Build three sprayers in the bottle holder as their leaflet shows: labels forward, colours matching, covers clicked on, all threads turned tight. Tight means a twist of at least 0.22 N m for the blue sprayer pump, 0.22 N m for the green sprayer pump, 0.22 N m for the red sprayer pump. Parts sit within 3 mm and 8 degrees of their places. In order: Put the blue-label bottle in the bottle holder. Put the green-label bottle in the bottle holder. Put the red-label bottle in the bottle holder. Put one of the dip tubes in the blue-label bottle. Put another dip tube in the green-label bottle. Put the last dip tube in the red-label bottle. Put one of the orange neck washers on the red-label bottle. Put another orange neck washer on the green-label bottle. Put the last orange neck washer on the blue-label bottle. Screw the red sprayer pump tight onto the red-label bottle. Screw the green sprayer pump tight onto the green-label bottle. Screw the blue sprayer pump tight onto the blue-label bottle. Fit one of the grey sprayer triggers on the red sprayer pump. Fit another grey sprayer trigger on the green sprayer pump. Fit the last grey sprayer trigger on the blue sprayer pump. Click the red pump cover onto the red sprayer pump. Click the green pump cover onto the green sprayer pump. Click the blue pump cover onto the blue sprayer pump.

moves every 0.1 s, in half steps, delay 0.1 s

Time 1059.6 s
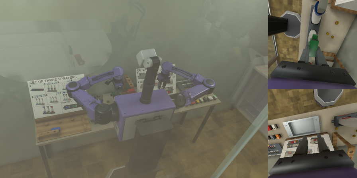C539 R593768591500600500407500462034e662714544 L501769560500600501463500593024e432724513

hold
L497510501
L498500499497500501514
L498498499
hold
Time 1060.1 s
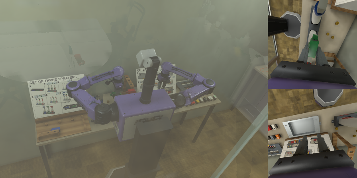C539 R592768592500600500407500462034e662714544 L501769560500600499463500593038e432724513

L500496500
hold
hold
hold
hold
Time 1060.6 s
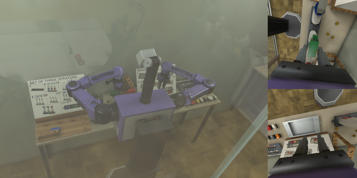C539 R592768592500600500407500462034e662714544 L501768560500600499463501593038e432723513

L500478500
L498454499500498500500e500470500
L486420492500488500500e489446487
L466410482500472500494e476438469
L426436465500442500500e450448433
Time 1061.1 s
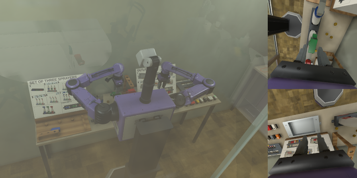C539 R593768592500600500407500462034e662713544 L499760560500600499459501591038e432719513

L391478449500416500500e433470401
L366512438500396500500e420492369
L359524432500392500500e430500359
L361528433498390499500e442510354
L363532434497390501500e457518355
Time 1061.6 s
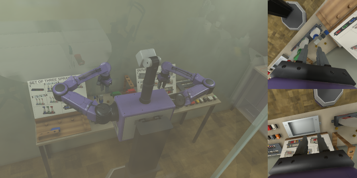C539 R592768592500600500407500462034e662714544 L475756548501600501412500547032e418712492

L366542436497392501500
L368552437497396501500
L374568438499400502500
L378580440499404502500
L385592444499410502500
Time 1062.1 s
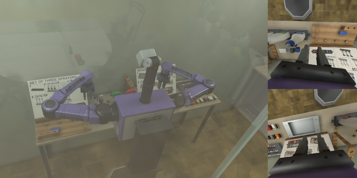C539 R592768592500600500407500462034e662714544 L446767535501600501404501471032e412717461

L389596448499414502500
L393598450499416502500
L393600450500416500500
L394602448500416500500
L392600447500416500500
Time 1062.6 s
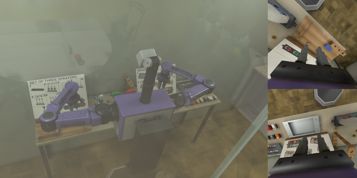C539 R592768592500600500407500462034e662714544 L422788524501600500442500418032e415722442

L394600448499416502500
L393600450499416502500
L397598452501418503500
L402592455501424503500
L420572462501438503500
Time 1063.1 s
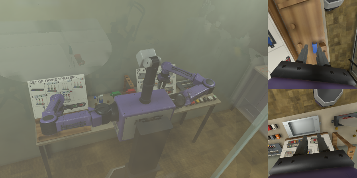C539 R592768592500600500407500462034e662714544 L399810513501600500502500400032e417723437

L443552472500456500500
L469528486502474501500
hold
hold
hold
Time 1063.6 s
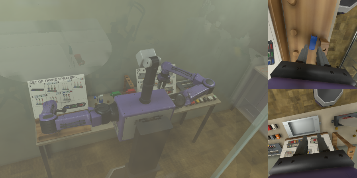C539 R592768592500600500407500462034e662714544 L390819508500600500528500404032e416724439

hold
L500508504490502497503
L498516508482502495500
L500524509479502493500
L499526506480500496500
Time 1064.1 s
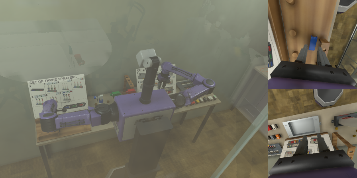C539 R592768592500600500407500462034e662714544 L390820509502600494527494404035e415724442

L502528501484500496500
L501528498488500498500
L502526496492500498500
L501524498
L500520500500500500500
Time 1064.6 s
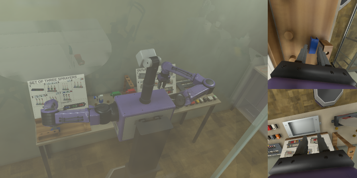C539 R592768592500600500407500462034e662714544 L390826509505599484527483405035e413726452

L499520502506500501500
L498516504512500504500
L499512506520500506500
L498508508524500506500
L498506508524500506500
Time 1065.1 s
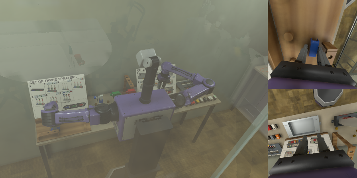C539 R592768592500600500407500462034e662714544 L390830510502600491528490404035e413726452

L498504504516500504500
hold
hold
hold
L500498500500500500465
hold
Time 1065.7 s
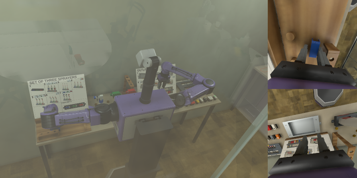C539 R592768592500600500407500462034e662714544 L389831511500600500528500404035e414726448

hold
hold
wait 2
L500480500
L502456501
L505418503500506500500
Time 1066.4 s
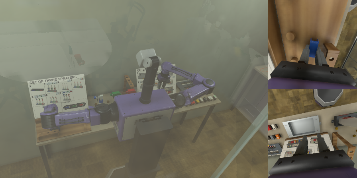C539 R592768592500600500407500462034e662714544 L389830511500600500528500404024e414726447

L517392507498518499500
L547382518494550499500
L578390528491580500500
L600400537488604501500
L605404540486612501500
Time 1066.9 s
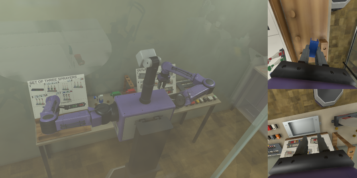C539 R592768592500600500407500462034e662714544 L396809513500600498504498400024e416724439

L606402543485616503500
L606402543487616507500
L605402545489616508500
L605404545491614509500
L604402546492614511500
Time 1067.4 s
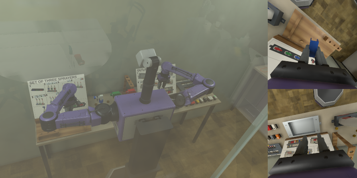C539 R592768592500600500407500462034e662714544 L419788522491599493428488432024e415722443

L606404547493616512500e486482569
L608406548496618512500e489482576
L613414551498620512500e492482579
L620428555502626513500e499480588
L627448559505632512500e501482587
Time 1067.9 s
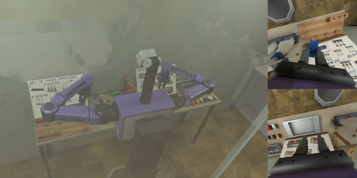C539 R592768592500600500407500462034e662714544 L442767533479598503403478512024e412718458

L626470558508630511500e505492580
L619488554509620509500e505504571
L593500543509594505500e505512550
L568504529508568502500e505516534
L537504515504538500500
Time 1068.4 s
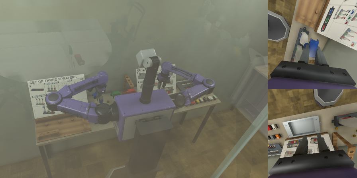C539 R593768592500600500407500462034e662714544 L467760544483595526452469582024e413717475

hold
hold
hold
L500510500
L500518500498498499500
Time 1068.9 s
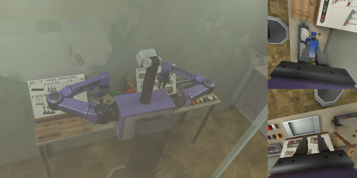C539 R592768592500600500407500462034e662714544 L472760546488594530466467588024e413718478

L499516502
L497508505
L495502509498500499500
L493500512495500497500
L494500511483500493500
